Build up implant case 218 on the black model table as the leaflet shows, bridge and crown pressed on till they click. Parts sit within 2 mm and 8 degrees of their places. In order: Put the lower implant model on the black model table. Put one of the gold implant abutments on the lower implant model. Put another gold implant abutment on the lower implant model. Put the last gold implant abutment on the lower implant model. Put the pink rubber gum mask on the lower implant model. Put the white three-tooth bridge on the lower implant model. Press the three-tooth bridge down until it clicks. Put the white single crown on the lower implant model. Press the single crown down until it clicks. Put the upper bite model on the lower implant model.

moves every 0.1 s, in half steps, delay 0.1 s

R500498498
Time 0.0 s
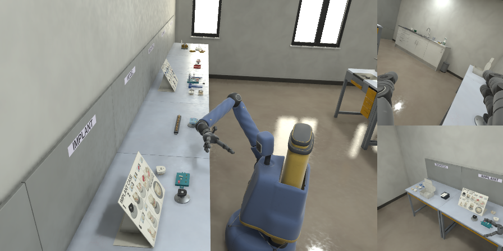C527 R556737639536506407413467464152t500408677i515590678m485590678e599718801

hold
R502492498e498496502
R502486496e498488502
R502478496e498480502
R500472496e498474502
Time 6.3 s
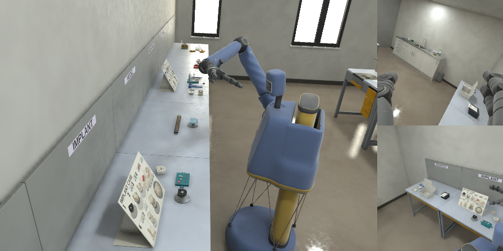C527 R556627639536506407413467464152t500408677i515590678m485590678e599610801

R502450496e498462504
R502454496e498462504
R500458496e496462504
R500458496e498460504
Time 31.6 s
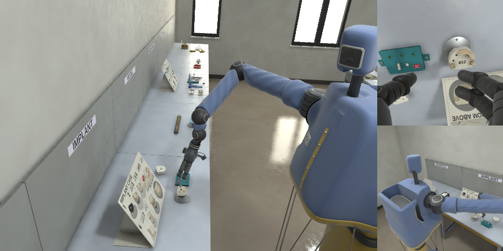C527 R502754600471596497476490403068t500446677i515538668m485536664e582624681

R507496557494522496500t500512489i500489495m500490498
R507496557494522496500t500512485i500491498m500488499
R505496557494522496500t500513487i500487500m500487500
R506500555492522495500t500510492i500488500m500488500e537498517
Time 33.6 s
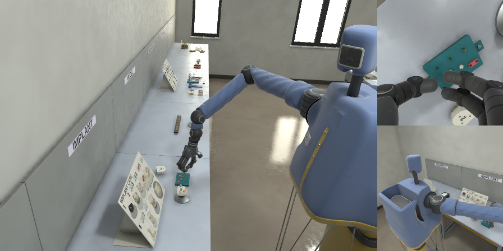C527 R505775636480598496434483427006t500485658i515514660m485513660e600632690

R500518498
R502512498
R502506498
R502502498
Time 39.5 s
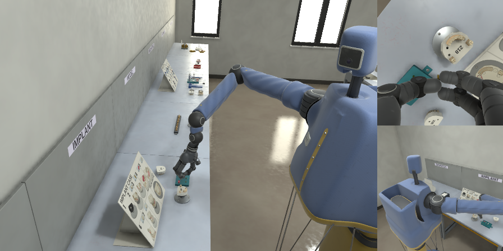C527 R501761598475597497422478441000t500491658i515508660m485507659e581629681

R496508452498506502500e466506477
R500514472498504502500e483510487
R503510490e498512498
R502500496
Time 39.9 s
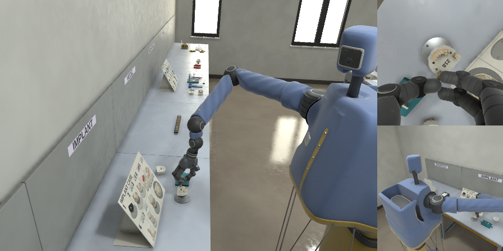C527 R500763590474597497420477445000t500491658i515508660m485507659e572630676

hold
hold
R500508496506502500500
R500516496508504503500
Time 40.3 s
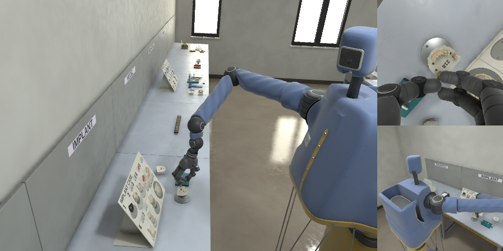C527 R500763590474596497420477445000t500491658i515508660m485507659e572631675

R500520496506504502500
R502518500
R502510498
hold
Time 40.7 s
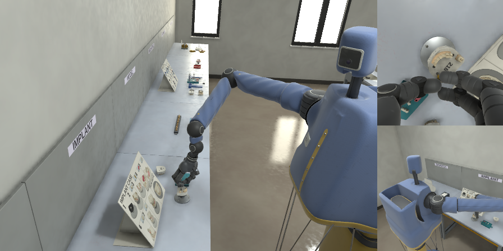C527 R500768590473596501419478446000t500491658i515508660m485507659e569633673

hold
hold
R500502498502502500500
R502506498504502500500
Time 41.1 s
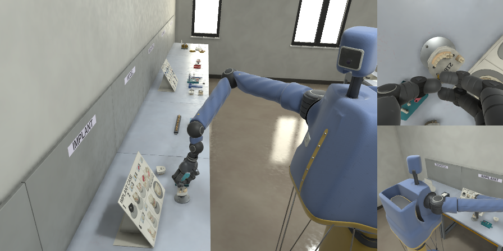C527 R500768590473596502419478446000t500490658i515508660m485507659e569634673

hold
hold
hold
hold
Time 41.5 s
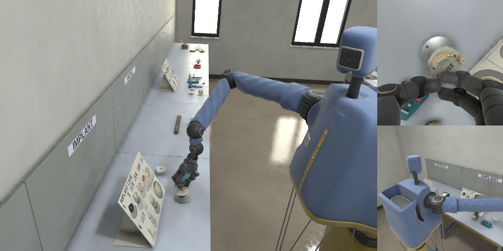C527 R500769590473596503418479446000t500490658i515508660m485507659e568634672

Ri500499500
Rt500498500i500502500m500502500
Rt500497500i500503500m500503500
Rt500495500i500505500m500505500
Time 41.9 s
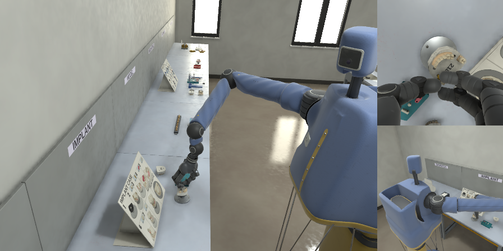C527 R500769590473596503418479446000t500490658i515509660m485508659e568634672

Rt500497500
Rt500498500m500504500
hold
Ri500501500m500501500
Rt500499501m500501501
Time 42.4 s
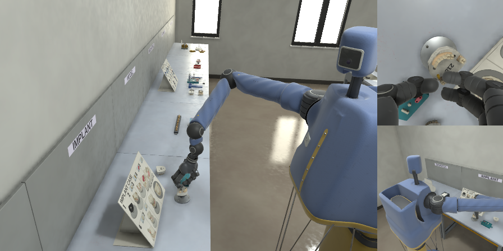C527 R500769590473596503418479446004t500486658i515513660m485513659e568634672

R500492498
R500484498
R502476498
R502470498
R502472498
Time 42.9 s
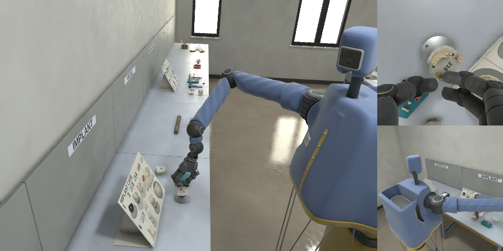C527 R500767590473596503418479446006t500485659i515513660m485514660e568633672

hold
hold
hold
hold
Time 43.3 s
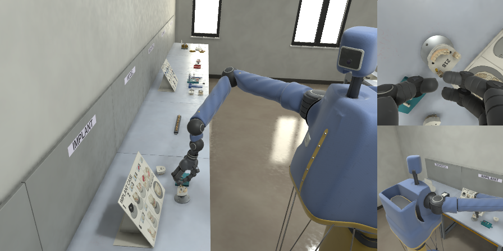C527 R500764590473596503418479446006t500485659i515513660m485514660e569632673

R503486506
R505476518500498498500e521486516
R510480549500494496500e545486534
R514494579498492494500e569492544
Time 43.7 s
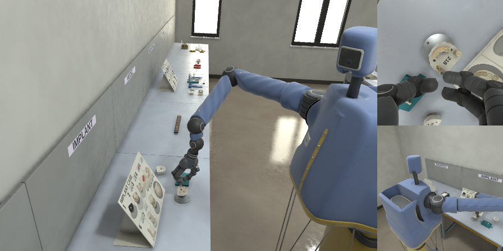C527 R500762592473596503418479446006t500485659i515513660m485514660e571630674

R518510598498490494500e580500549
R516522596498490494500e573506544
R514540573498492496500e552516528
R510552549498496498500e529520514
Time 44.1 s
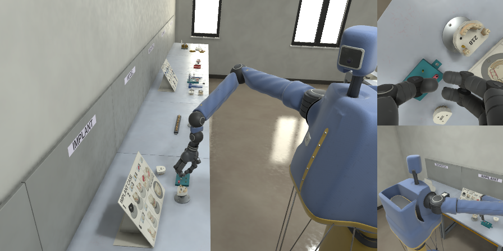C527 R503763610477597500421482441006t500485659i515513660m485514660e585629683

R506558527500498498500
R503554512
R502542502
R502528500
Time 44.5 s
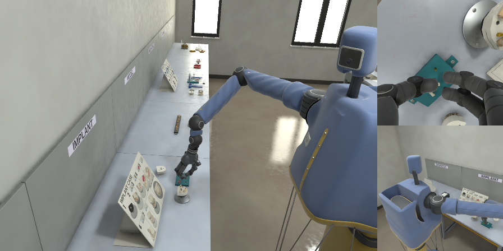C527 R504775618479598499422483439006t500485659i515513660m485514660e587634684

R502512498
R502502498
hold
hold
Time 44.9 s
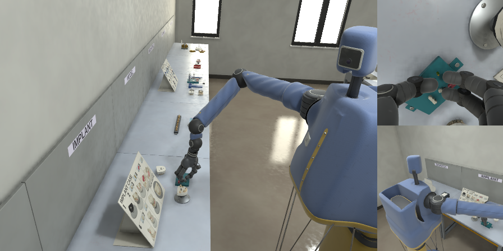C527 R504780618479598499422483439006t500485659i515513660m485514660e586636684

R502506498
R502516498
R502518498500498500500
R500514498
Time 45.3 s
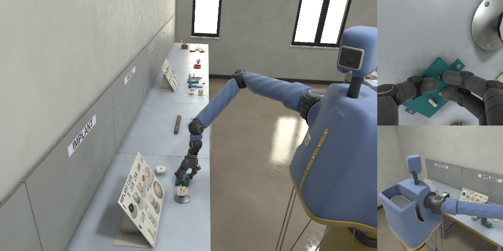C527 R504782618479598500422483439006t500485659i515513660m485514660e586637683

hold
hold
hold
Rt500504501i500495500m500495500
hold
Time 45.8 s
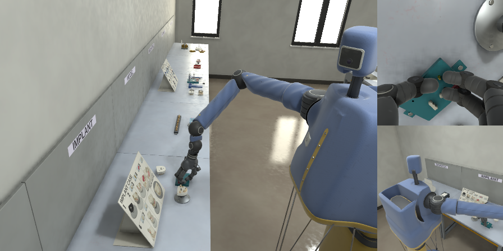C527 R504783618479598499423483439005t500486658i515513660m485514660e586638683

Ri500495500m500495500
R502498498t500500501i500499500m500499500
Rt500499500i500499500m500499499
Rt500500499m500499499
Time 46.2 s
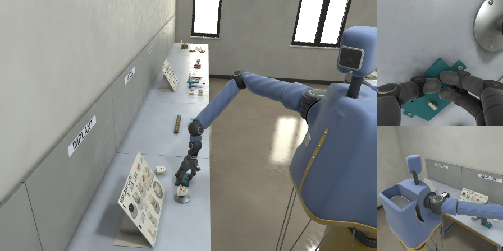C527 R504783618479598499423483439000t500490658i515509660m485509660e586638683

hold
hold
Rt500500501
hold
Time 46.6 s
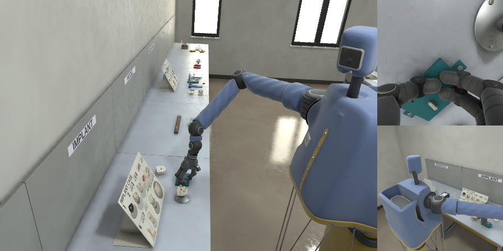C527 R504783618479598499423483439000t500490657i515509659m485508659e586638683

R502496498
hold
hold
hold
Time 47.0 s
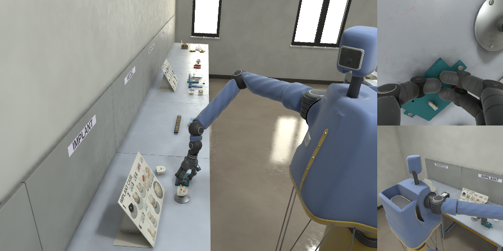C527 R504783618479598499423483439000t500490658i515509660m485508659e586638683

R500494496
hold
hold
R502496498i500499500
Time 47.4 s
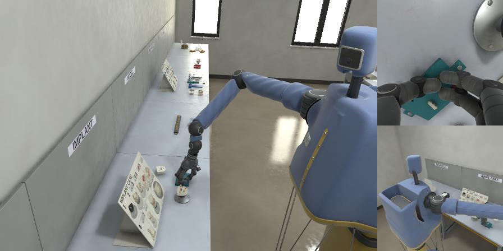C527 R504783618479598499423483439000t500490658i515509660m485508659e586638683

R502494498
R502492498
R502492498m500499500
R502490498
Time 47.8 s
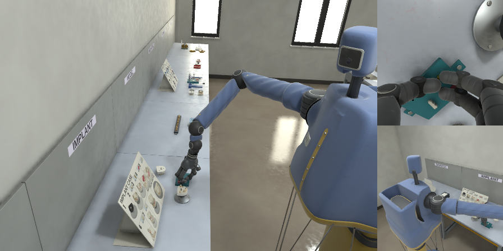C527 R504783618479598499423483439000t500490658i515508660m485508659e586638683

R502490498t500501500
R500490498
R502492498
R502490498e502494502
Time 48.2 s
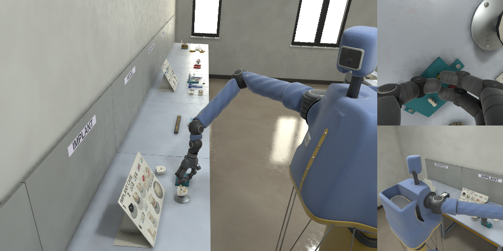C527 R504781618479598499423483439000t500491658i515508660m485507659e586637684

Re500496500
hold
R502498498
hold
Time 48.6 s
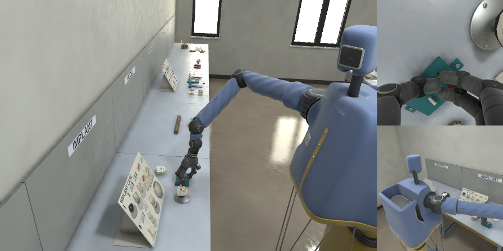C527 R504780618479598499423483439000t500491658i515508660m485507659e586636684

hold
R502480498
R502462498
R502444496500502500500
R503436490500504500500e511474509
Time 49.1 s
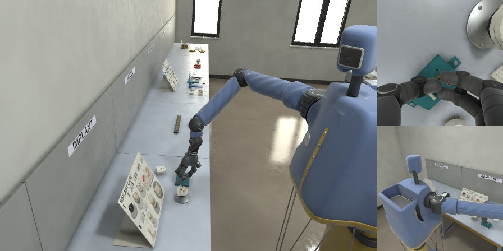C527 R504776618479598499423483439000t500491658i515508660m485507659e588635684

R502434480502512500500e496472502
R501440468502518502500e485476493
R500456456504526502500e467488487
R500470448504530502500e456498478
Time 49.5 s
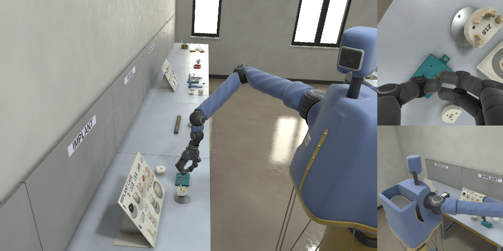C527 R504764614477597502418482446000t500491658i515508660m485507659e588629685

R501480444502534504500e450498474
R505494444502534504500
R504496448503532506500
R502496446503532506500
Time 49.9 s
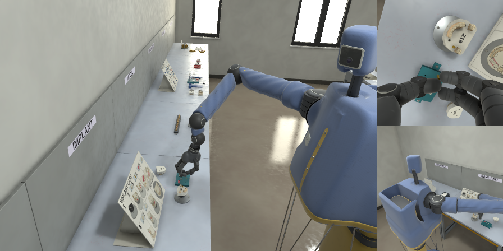C527 R504760603476597509408480467000t500491658i515508660m485507659e578629679

R500498446502532506500
R500498448502530506500e441506457
R502498456502526506500e451506462
R503500464502522506500e461508467
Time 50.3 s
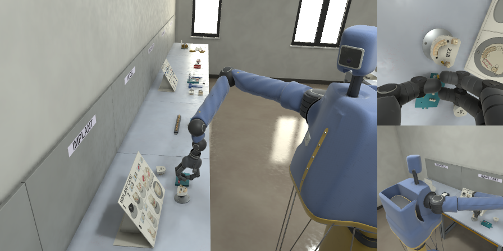C527 R504761593474595515404476488000t500491658i515508660m485507659e565630670

R502506476502516504500e472510478
R503514484502508502500e481512484
R503510492
hold
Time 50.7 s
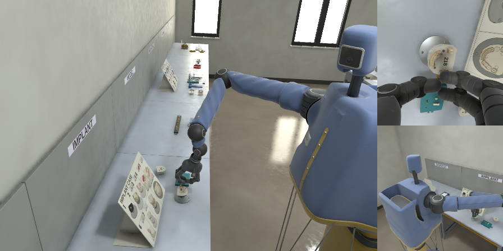C527 R504762589473595518404473497000t500491658i515508660m485507659e558632664

hold
R502506498500500502500
R502516496500500504500
R502520498500500504500
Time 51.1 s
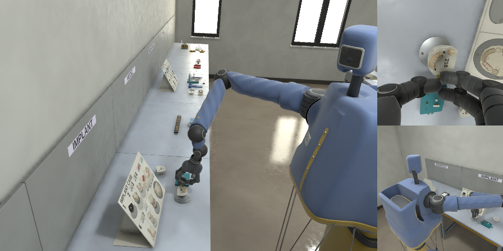C527 R504764588472594518404472497000t500491658i515508660m485507659e558633664

R502516498
R502508498
hold
hold
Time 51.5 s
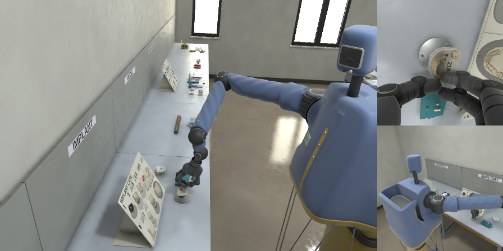C527 R504768588471594518404471497000t500491658i515508660m485507659e558635664

hold
R502502498502500502500
R502506496502500504500
R502508496
R502506498
R502504498
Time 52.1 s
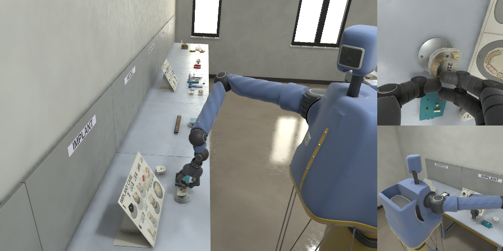C527 R504769588470593519405470497000t500491658i515508660m485507659e558637663

hold
hold
hold
hold
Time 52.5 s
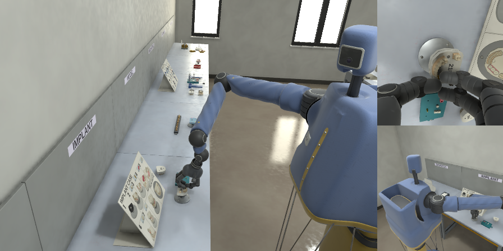C527 R504770588470593519405470497000t500491658i515508660m485507659e558637663

hold
Rt500498500i500502500m500502500
Rt500497500i500503500m500503500
Rt500495500i500505500m500505500
hold
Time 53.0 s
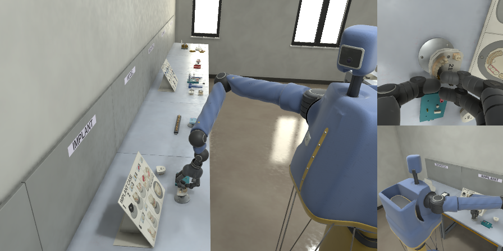C527 R504770588470593519405470497000t500489658i515510660m485509659e558637663

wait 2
Rm500501500
hold
R502492498
R502484498
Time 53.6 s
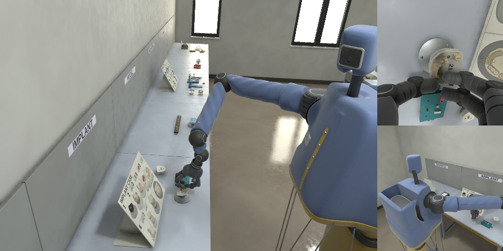C527 R504770588469593519405470497005t500486658i515513660m485513659e558637663

R502476498m500501500
R502470498e504482502
R502472498
hold
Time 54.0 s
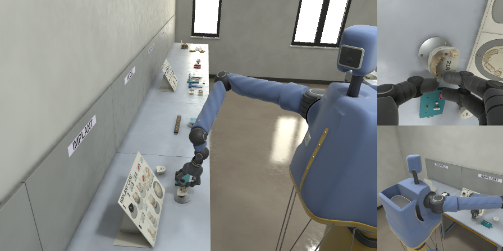C527 R504766589469593519405469497005t500486658i515513660m485513659e558635664

hold
hold
hold
R502486500502494498500
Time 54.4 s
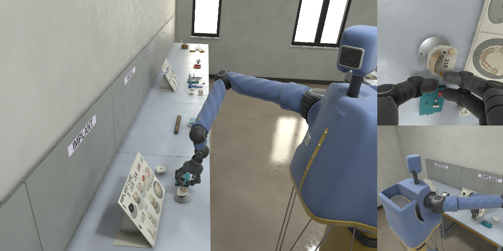C527 R504764589469593519405470497005t500486658i515513660m485514659e558633664

R504476504504484494500
R503478508509466489500
R503488514513450483500
R503496518516440481500e513482511
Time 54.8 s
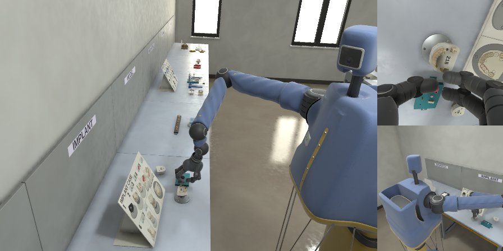C527 R504761590471594518405474484005t500486658i515513660m485514659e560631665

R504498520516438479500
R505496518514436479500
R505496518514434479500
R504496520514434481500e511488511
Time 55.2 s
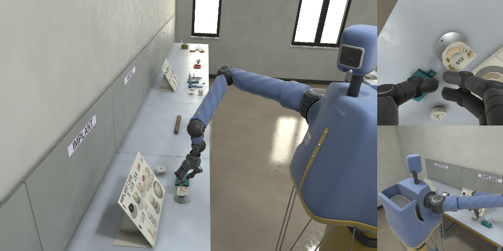C527 R505761594478596516422493437005t500486658i515513660m485514659e562628667

R505498518512434481500e507486509
R503496518510434481500e509486509
R503496518510434481500e509486507
R505498518510434481500e506490504
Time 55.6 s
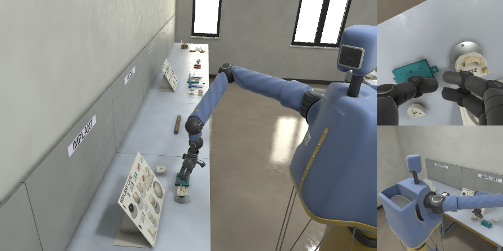C527 R506761599484598515460507409005t500486658i515513660m485514659e563624669

R503496518508434481500e506490504
R504496520506434480500e509488507
R504498520505434482500e509488507
R504498520505434482500e504488502
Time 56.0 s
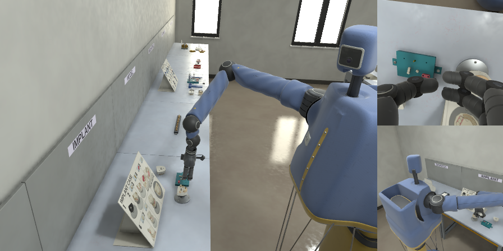C527 R506761603489598514502514401005t500486658i515513660m485514659e564621669

R503496518503432482500e504488502
R505498518501432482500e511510509
R503496518501434484500e515520513
R504496520501434484500
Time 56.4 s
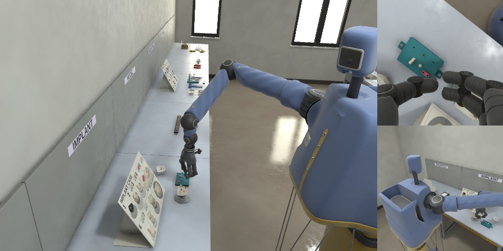C527 R507762608496599512555512417005t500486658i515513660m485514659e566620670

R505498518499432484500
R503498518497432484500
R503496518497432484500e498490498
R503496518497432484500e494484496
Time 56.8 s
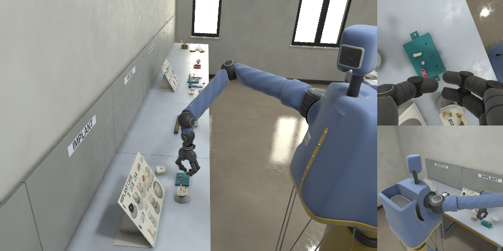C527 R507762612502599510588503453005t500486658i515513660m485514659e567621672

R505498518495432484500e494486496
R503496518493434485500e502504502
R504500520493434485500e511522511
R504502520491432485500
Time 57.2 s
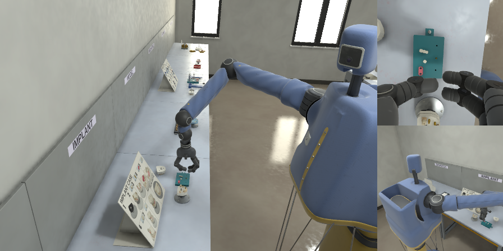C527 R508762616509599509600491499005t500486658i515513660m485514659e567618671

R505506518489432485500
R503508518489434487500
R505518518489434487500
R503528518489436487500e479506484
